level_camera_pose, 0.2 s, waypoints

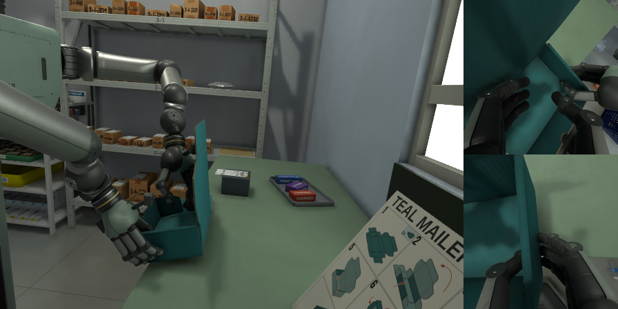R -160 389 595, 59 81 6, -1 8 -100, 3, tips 0 -18 145, 23 2 146, 0 3 145, -23 4 145. L -113 299 704, 21 82 -53, -80 -17 -57, 35, tips 0 27 145, 23 -26 146, 0 -26 147, -23 -26 146. Base. Camera 1218, 2 23 97, 100 -7 0
R460597399559581506499508400003t500500500i500500500m500500500r500500500 L472575426521582447420483443035t500500500i500500500m500500500r500500500 B500500500

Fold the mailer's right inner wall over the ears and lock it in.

R460597399559580506499508400000t500526486i500485492m500488494r500487494 L473574421526572436421478443035
